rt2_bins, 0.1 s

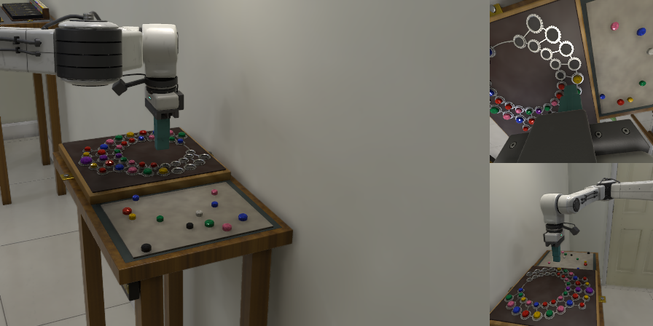R 803 -99 90, -1 0 -100, -30 -95 0, 0. Base. Camera 108 -1163 600, 61 69 -40, 76 -65 4

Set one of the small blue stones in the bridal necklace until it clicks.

0 132 130 120 128 128 128 254 128 128 128
